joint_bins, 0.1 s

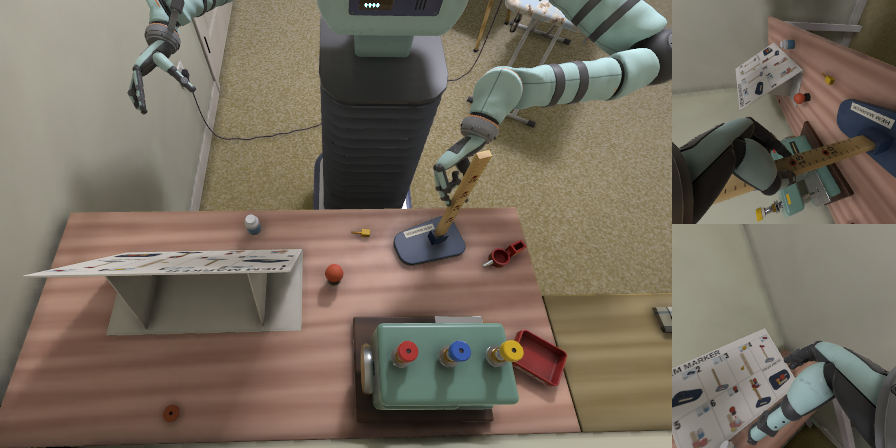R joints -41 25 49 140 86 -44 65, 281 -452 238, 75 51 -42, 59 -81 7, 81, tips 13 -10 103, 18 89 104, 3 90 105. L joints 63 61 -70 133 36 -69 33, 471 105 176, 70 20 -68, -29 96 -1, 7, tips 5 -26 103, 13 -52 106, 6 -38 52. Torso joints 238. Base. Camera 829 -129 757, -46 1 -89, 0 100 1

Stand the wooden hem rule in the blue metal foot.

128 128 128 128 128 128 128 255 128 128 128 128 128 128 128 128 128 129 128 129 129 130 126 129 0 124 141 134 125 115 136 128 128 128 128 128 128 128
